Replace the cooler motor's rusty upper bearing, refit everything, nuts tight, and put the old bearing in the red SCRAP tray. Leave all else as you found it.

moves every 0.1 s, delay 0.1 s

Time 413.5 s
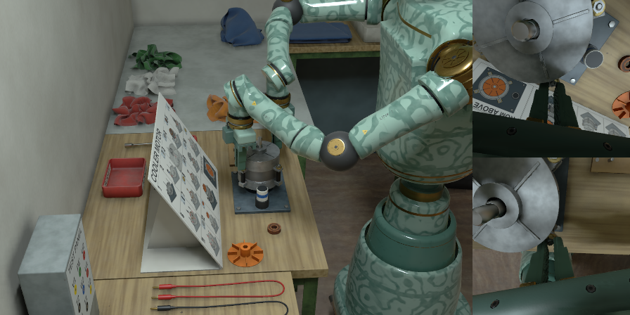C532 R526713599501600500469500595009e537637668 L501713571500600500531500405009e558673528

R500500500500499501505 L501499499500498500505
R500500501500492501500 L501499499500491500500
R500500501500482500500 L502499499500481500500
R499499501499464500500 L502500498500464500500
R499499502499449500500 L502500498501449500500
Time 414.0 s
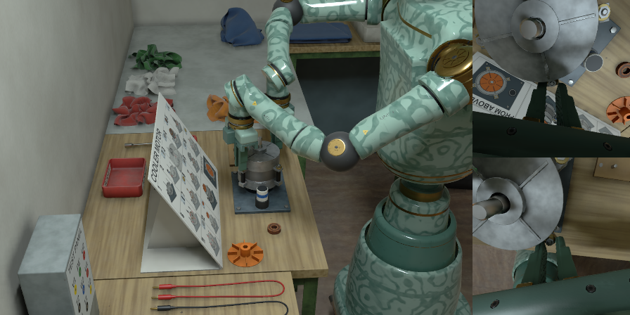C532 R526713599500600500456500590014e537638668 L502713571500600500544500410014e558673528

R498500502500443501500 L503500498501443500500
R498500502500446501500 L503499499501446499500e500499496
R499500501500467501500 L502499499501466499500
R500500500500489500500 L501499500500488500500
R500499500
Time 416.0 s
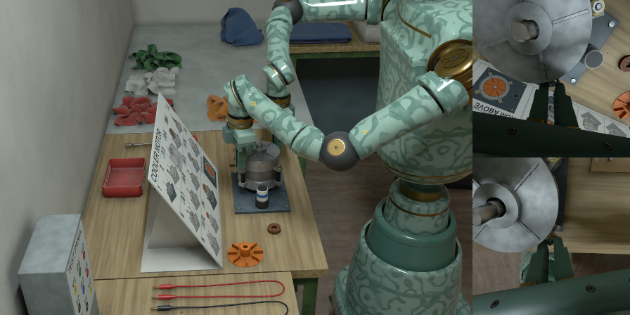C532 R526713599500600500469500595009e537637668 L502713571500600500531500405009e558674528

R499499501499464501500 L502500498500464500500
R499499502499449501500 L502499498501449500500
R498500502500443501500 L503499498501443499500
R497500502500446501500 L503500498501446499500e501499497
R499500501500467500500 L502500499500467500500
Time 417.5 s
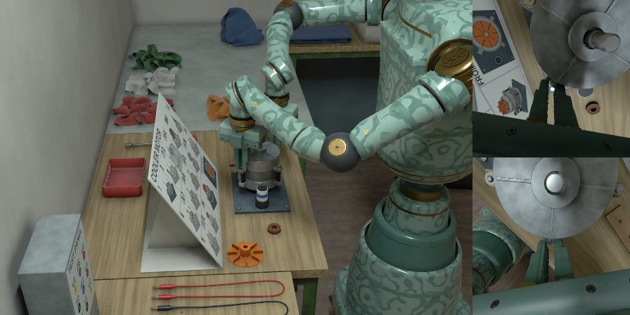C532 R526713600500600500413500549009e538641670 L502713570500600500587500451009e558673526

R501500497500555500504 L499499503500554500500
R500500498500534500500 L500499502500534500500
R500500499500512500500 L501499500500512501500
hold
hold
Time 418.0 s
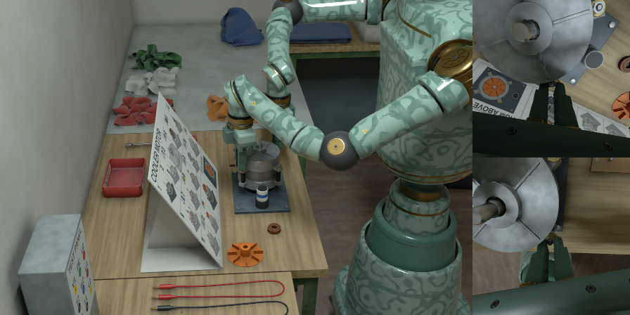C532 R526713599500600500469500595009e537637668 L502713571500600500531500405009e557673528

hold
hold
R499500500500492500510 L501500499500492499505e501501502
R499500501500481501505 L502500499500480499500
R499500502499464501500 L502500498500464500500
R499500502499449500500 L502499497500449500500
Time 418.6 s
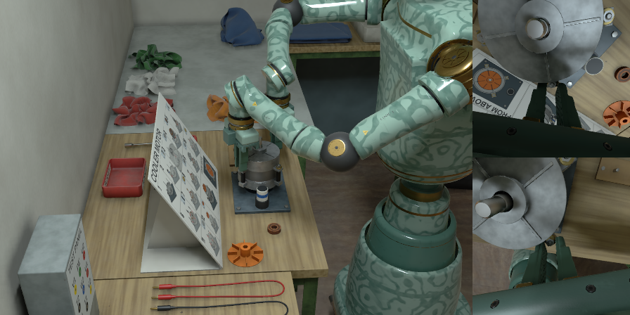C532 R526713599500600500449500586014e537638668 L502714571500600500551500414014e558674528

R498499502500443500500 L503499498501443499500
R498500502500446501500 L503499499501446500500
R498500501499467501500 L502499499500466500500e501501498
R500499500500489500500
L501500501
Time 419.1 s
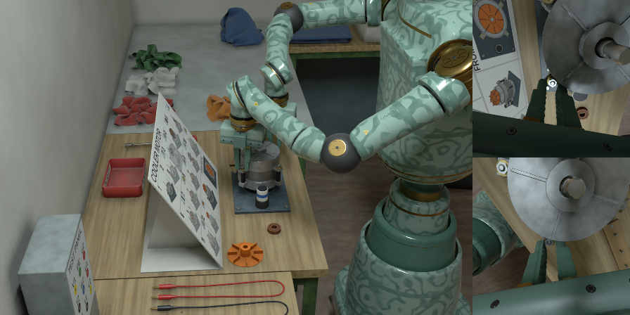C532 R525713600500600500402500521014e538644670 L503713570500600500598500480014e558673525

L501500500500500500500
hold
R501500500500501500493 L500500500500502500493
R501500500500508500500 L500500500500509500500
R501500500500519500500 L500499500500518500500
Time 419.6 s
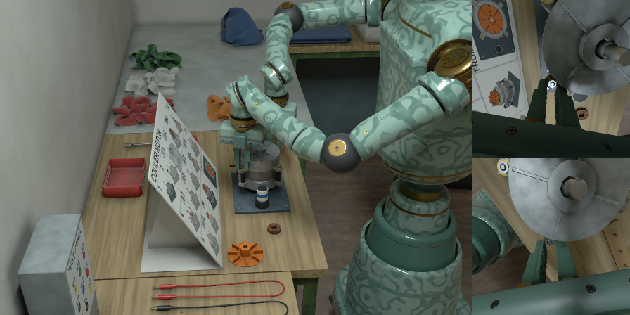C532 R525713600500600500403500523009e538644670 L503714570500600500597500477009e558673525

R501500500500536500500 L499499501500535500500
R502500499500551500500 L498499501500551500500
R502500498501558500497 L499499502499558500497
R502500498501555500500 L499499502499555501500e501503507
R501500499500534500500 L500499501500534500500
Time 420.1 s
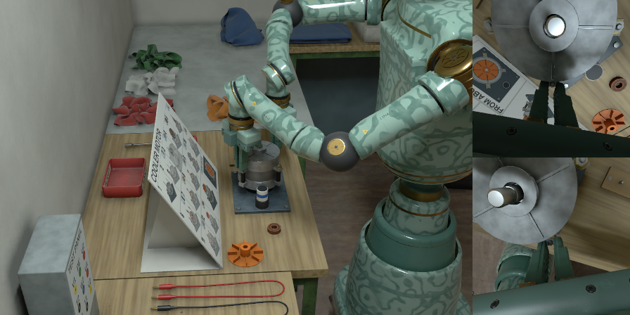C532 R526713599500600500451500587009e537639669 L502714571500600500550500413009e557673527

R500500500500512500500 L501499500500512500500
hold
hold
R500500501500491500505 L501499499500492500505
R500500501500480500500 L502499498500481500500
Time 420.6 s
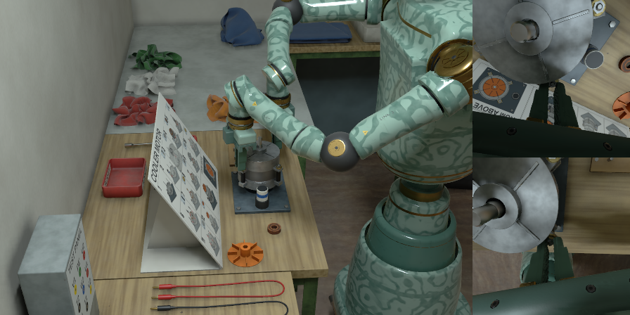C532 R526713599500600500467500595011e537637668 L502714571500600500533500406009e558674528

R499500501500464501500 L502499498500464499500
R498499502499449501500 L502499498501449499500
R498499503499443500500 L503500498501443500500
R498500502500446501500 L504500499501446500500
R499500501500467501500 L502499499500466500500e500500499
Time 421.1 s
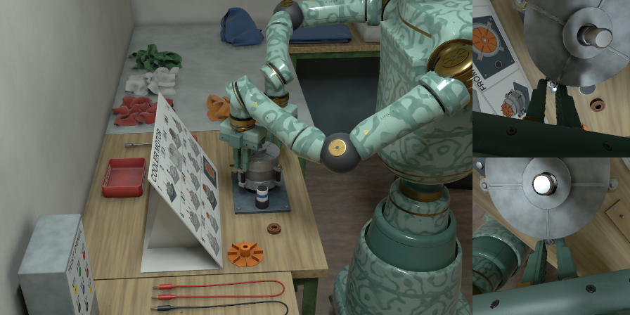C532 R525713600500600499408500539014e538642670 L503714570500600500592500461014e558673526

R500500500500489500500
hold
L501500500
R501499500500501500493 L501500500500501500493
R502499500500508500500 L501500500500508500500
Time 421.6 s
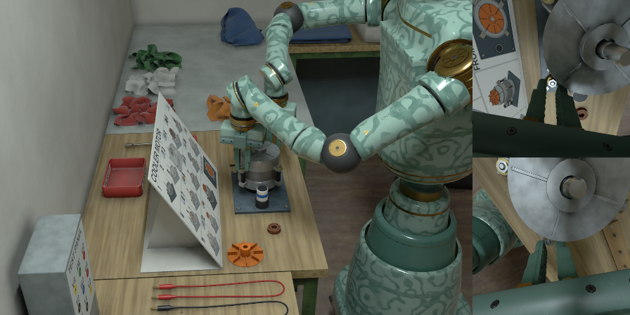C532 R525713600500600500402500521014e538643670 L503714570500600500598500479012e558673525

R500499500501519501500 L500500501500519500500
R501499499501536500500 L499499501500536500500
R502499498500551500497 L499499502500551500497
R502499498500558500500 L499499503499558500500e501503507
R502499498501555500500 L500499503499555500500
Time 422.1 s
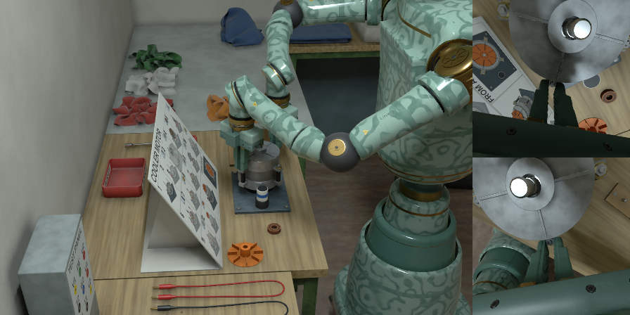C532 R526713599500600500433500574009e537640669 L502714570500600500567500426009e558673526

R501499498501535500500 L501499502500534500500
R500499499500513500500 L501499500500512500500
R500499500
hold
R500499500500498500505 L502499499500499500505
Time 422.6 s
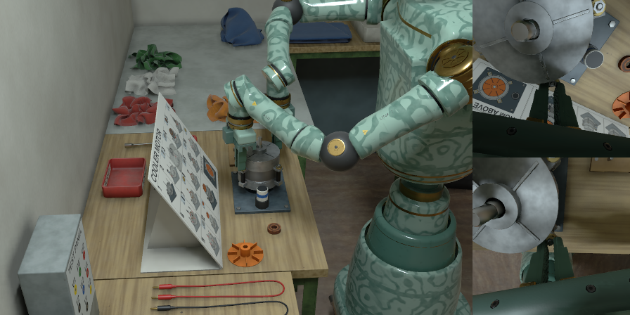C532 R526713599500600500469500595009e537637667 L501714571500600500532500405009e558674528

R500499500500491501500 L502499499501492500500
R500499501500481501500 L502499499501481500500
R499500502499465500500e502513506 L501500498500464499500
R498500502499450500500 L502500498500450499500
R498500503500443501500 L503500498501443500500
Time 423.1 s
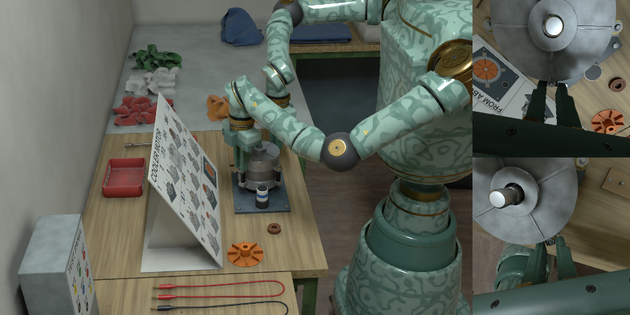C532 R526713599500600500433500575014e537639669 L502714570500600500567500426014e558673527

R498499502500446501500 L503499499501446500500e500500496
R499500501500466500500 L502499499500467499500
L501500500500489499500
L501500500500498500500
R501499499
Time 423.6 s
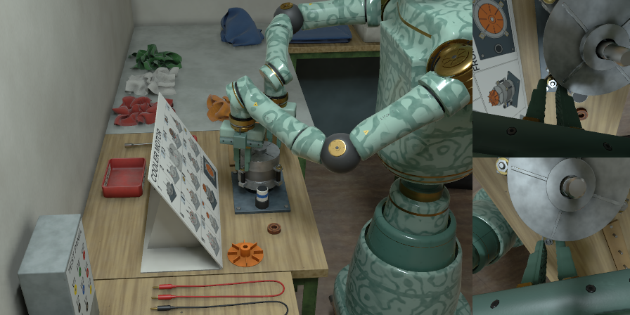C532 R525713600500600500402500521014e538644670 L503714570500600500598500480014e558673525

hold
R501499500500501500493 L500499500500502500493
R501500500500508500500 L499499500500509500500
R500500500500519501500 L499499501500519500500
R501500499500536500500 L499499501500535501500
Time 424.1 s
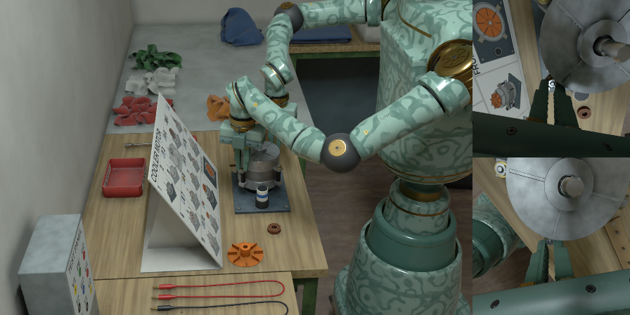C532 R525713600500600500404500530009e538644670 L503714570500600500596500470009e558673525

R502500498500551500497 L499499502499550501500
R502500498501557500504 L499499503499557500497e501503507
R502500498501555500500 L499499503500555500500
R501500498500535500500 L500499502500535500500
hold
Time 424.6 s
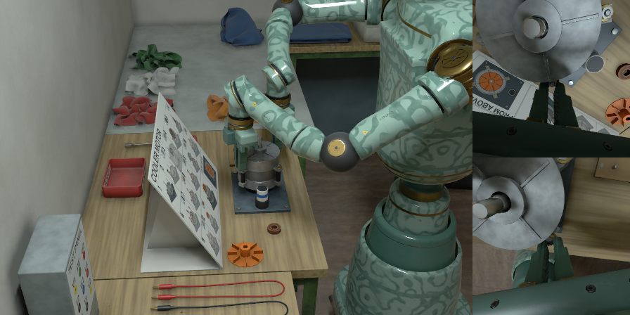C532 R526713599500600500465500594009e537638668 L501714571500600500536500407009e558674528

L501499500500502500500
R500500500500500500500
hold
hold
R500500500500492500510 L502499499500492500505
R500500501500480500505 L502499498500481500500
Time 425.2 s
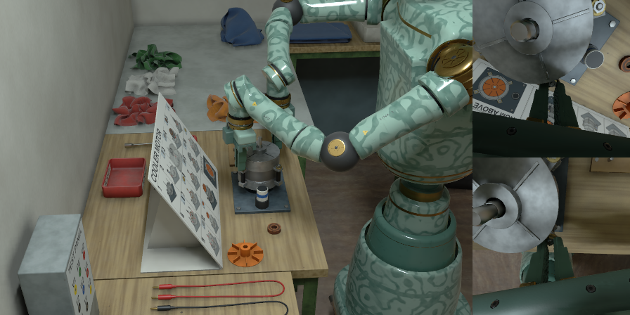C532 R526713599500600500467500595009e537637668 L502714571500600500533500406013e558674528

R499500501500464501500 L502499498501464499500
R499500502499450501500 L502499498501449499500
R498499502499443500500 L503500498500443500500e501500496
R498499502500446500500 L503500499500446500500
R499500501500467501500 L502500499501466499500
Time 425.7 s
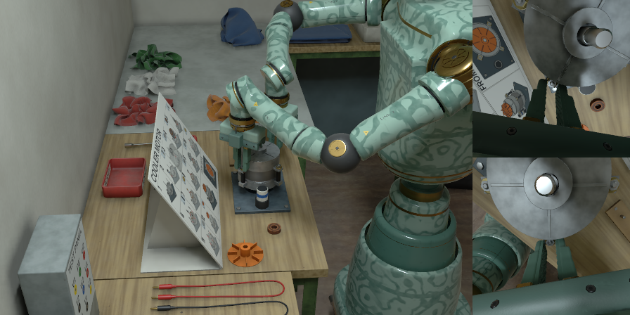C532 R525713600500600500408500539014e538642670 L503714570500600500592500461014e558673526

R500500500500488501500
L501499500
hold
R501499500500502500493 L501499500500501500493
R501500500500509500500 L500500500499508501500
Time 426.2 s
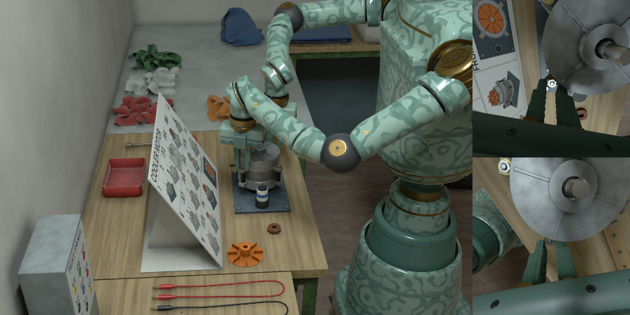C532 R525713600500600500402500521014e538644670 L503714570500600501598500480012e558673525

R500500500500519500500 L500500501499519501500
R501500500500536500500 L499500501499536500500
R502500499501551499497 L499500502499551500497
R502500498501557499500 L499500503499558500500e501504507
R502500498501555500500 L499500503500555500500
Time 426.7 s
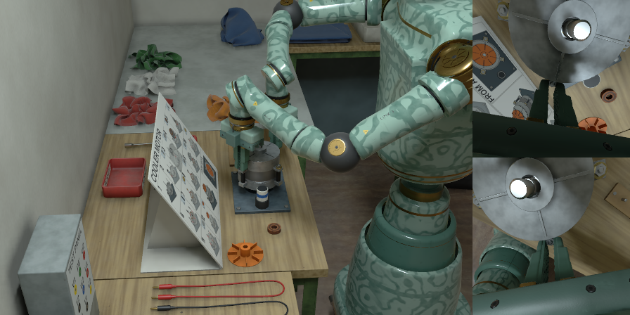C532 R526713599500600500433500574009e537640669 L502713570499600500567500426009e558673526

R501500499500534500500 L500500502500534500500
R500500500500512500500 L501499500500512500500
R500500500
hold
R500500500500498500505 L502499500500499499505
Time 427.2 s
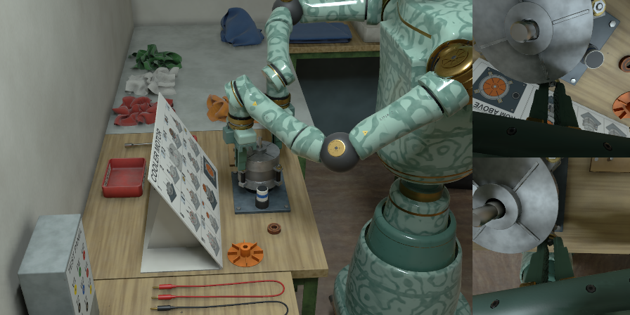C532 R526713599500600500469500595009e537637667 L501714571499600500532500405009e558674528

R500500501500491500500 L502500499500492499500
R500500501500481501500 L501499499500481500500
R500499501499464501500 L501499498500464500500
R499499502499450500500 L502500498501450500500e501500497
R498500503500443500500 L503500498501443500500
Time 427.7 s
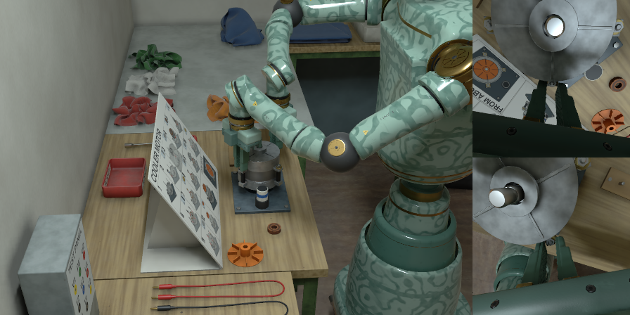C532 R526713599500600500433500574014e537639669 L502713570500600500567500426014e558673527

R497500502500446501500 L504499499501446499500
R498499500500467501500 L503499499500467499500
R500500500500489500500 L501500499500488500500
R501500500
R501499500500500500500
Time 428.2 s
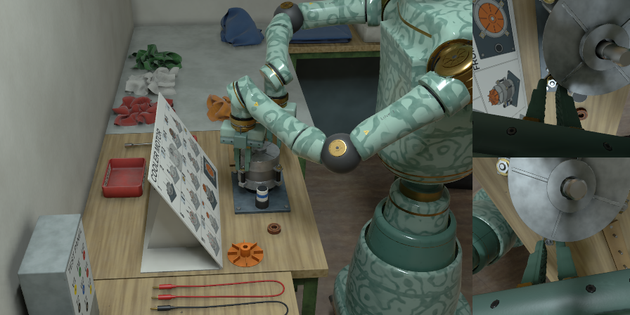C532 R525713600500600500402500521014e538643670 L503714570500600500598500480014e558673525

hold
R501500500500502500493 L501499501500502500493
R501500500500509500500 L500499501500509500500
R500500500500518501500 L499499501500519500500
R501500499500535500500 L499500501499536500500
R502500499500551500497 L499499502499551500500e501503507
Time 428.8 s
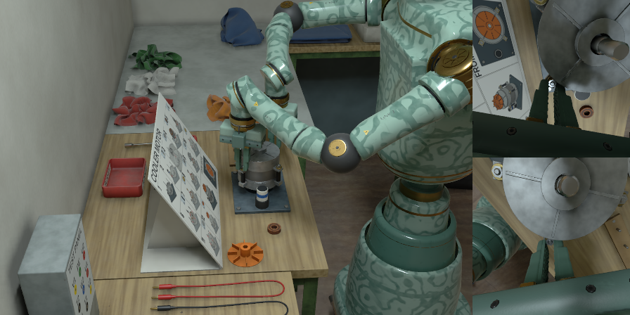C532 R525713600500600500406500534009e538642670 L503713570500600500594500466009e558673525

R502500498501558500500 L499499503499557500497
R502500498501555500500 L499499503500554500500
R501500498500535500500 L500499502500534500500
L501499500500512500500
hold
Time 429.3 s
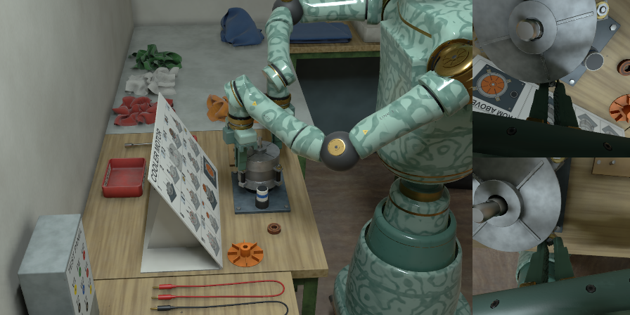C532 R526713599500600500468500595009e537637667 L502714571500600500533500406009e558673528

R500499500500500500500
hold
hold
R500499501500492500505 L502499499500492500505
R499499501500480501500 L502499499500481500500
R499500502499464501500 L502499498501464499500
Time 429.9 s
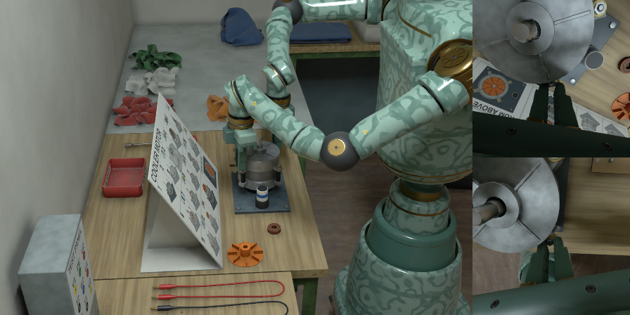C532 R526713599500600500464500593014e537637668 L502714571500600500536500407014e558674528

R499500502499450500500e502515506 L502500498501449499500e500500497
R498500502500443500500 L503500498500443500500
R498500502500445501500 L503500499500446500500
R499499501500467501500 L502499499501466500500
R500499500500489500500
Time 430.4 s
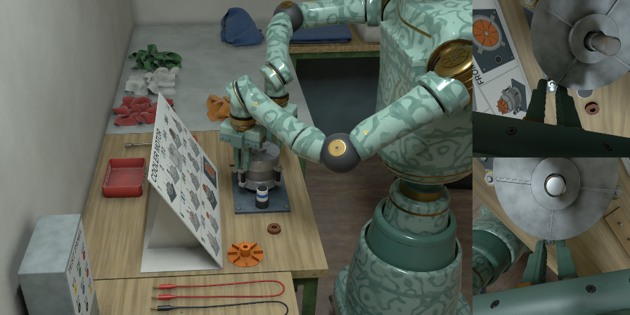C532 R525713600500600500405500530014e538643670 L503714570500600500595500470014e558673526

hold
R501500500
hold
L501499500500500500500
R501500500500505500493 L501499500500504500493
R501500500500513500500 L500500500500512500500
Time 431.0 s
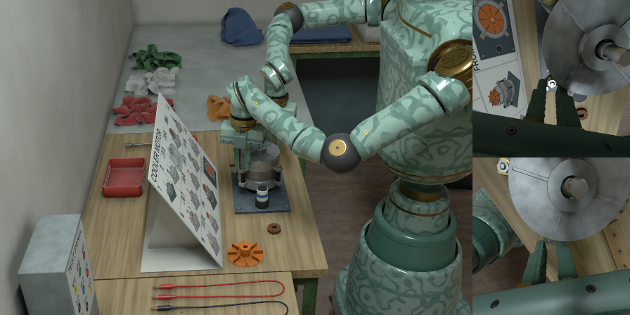C532 R525713600500600500402500521014e538644670 L503713570500600500598500480014e558673525

R501500499500527500500 L499500501500527500500
R502500499501544500500 L499500501499545500500e501504507
R502500498501555500497 L499500502499555500500
R502500498500558500500 L499500502499558500497
R501500498500546500500 L500500502499546500500
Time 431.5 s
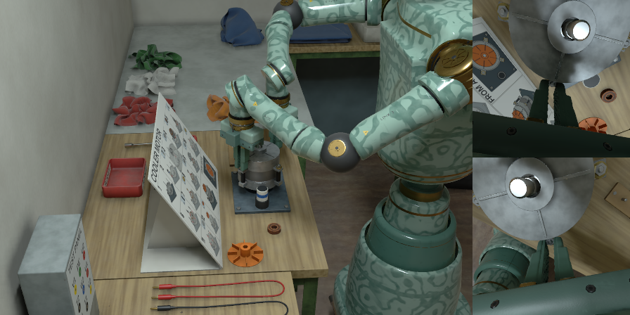C532 R526713599500600500433500574009e537640669 L502713570500600500567500426009e558674527

R500500499500522500500 L501500501500522500500
L501500500
hold
hold
R499500500500492500505 L502500499500492499505
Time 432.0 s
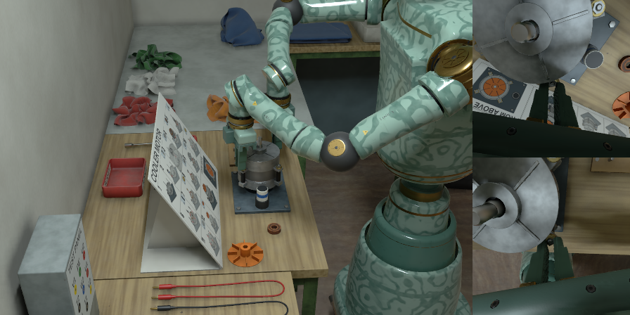C532 R526713599500600500469500595009e537637668 L502713571500600500532500405009e558674528

R499500501500481501500 L502500499500481499500
R498500501500464501500 L503500498500464500500
R499499502500449501500 L503499498500449500500e501500496
R498499502500443501500 L503500498501443499500
R498500502500446500500 L503500499501446500500
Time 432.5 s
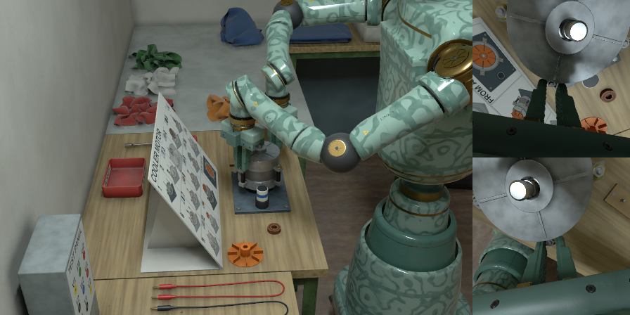C532 R525713599499600500419500558014e537640669 L503713570500600500581500442014e558673527

R499500501500466500500 L502499499500466500500
L501499499500488500500
hold
R500499500500500500500
hold
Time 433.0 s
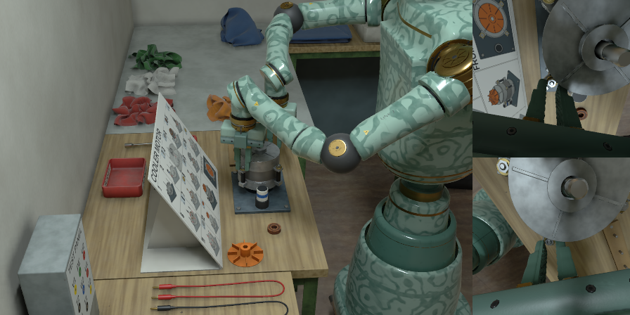C532 R525713600500600500402500521014e538644670 L503713570500600500598500480014e558673525

hold
R501500500500500500486 L501500501500500500486
hold
hold
L501500500
R499500500500503501500 L501500500500503499500
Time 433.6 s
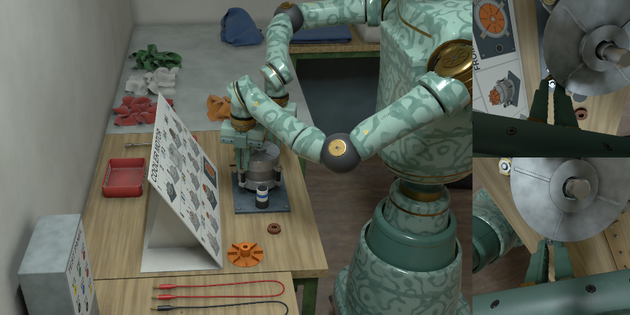C532 R525713600500600500402500520009e538644670 L503713570500600500598500480009e558673525

R500500500500514501500 L500500501500513499500
R501500500500525500500 L500500501500525500500
R501500499500533500500 L499500501500533500500e502504505
R501500499501534500500 L500500501500534500500
R500500499500523500500 L500500501500522500500
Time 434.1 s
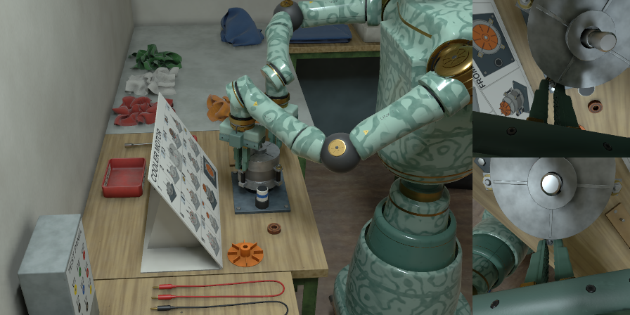C532 R526713600500600500414500551009e538642670 L502713570500600500586500449009e558673526

R500500500500509500500
hold
hold
R500500500500506500500 L501500501500513500500
R500500500500511500500 L500500501499527500500
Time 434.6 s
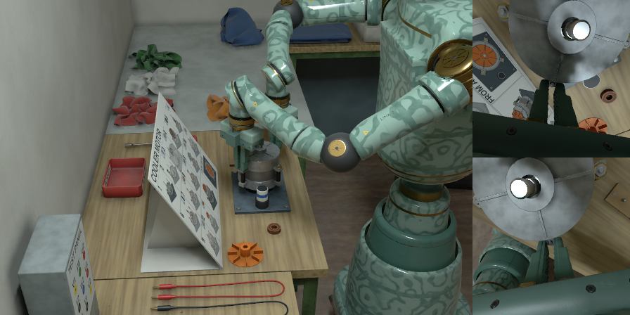C532 R526713599500600500425500566009e537640669 L502713570500600500575500434009e558674527

R500500499500514500500 L500500502499534500500
R500500499500515500500 L501500502500534500500
R500500500500510500500 L501500501500522500500
hold
hold
